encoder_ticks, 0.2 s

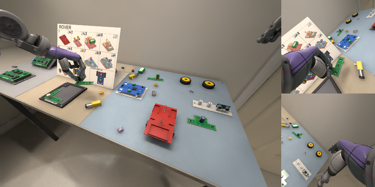R joints 149 67 -74 99 -94 95 -149, 518 -331 267, 0 0 -100, 100 0 0, 96, tips 15 -12 123, 21 106 124, 4 106 125, -13 107 122. L joints 132 71 -84 95 100 -66 -8, 563 313 108, 0 -2 -100, -85 53 -1, 6, tips 15 -35 124, 24 -56 126, 6 -56 125, -10 -41 61. Torso joints 301. Head 5 41. Camera 203 8 341, 76 7 -65, 9 -100 0
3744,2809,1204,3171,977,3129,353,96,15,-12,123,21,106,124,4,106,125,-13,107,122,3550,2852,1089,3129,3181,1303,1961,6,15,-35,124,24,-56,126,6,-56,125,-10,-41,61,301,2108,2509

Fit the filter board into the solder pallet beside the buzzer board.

3745,2808,1205,3170,977,3130,352,96,15,-12,123,21,106,124,4,106,125,-13,107,122,3526,2850,1119,2943,3310,1215,1643,0,16,-40,124,23,-53,125,6,-55,125,-10,-41,61,301,2108,2509
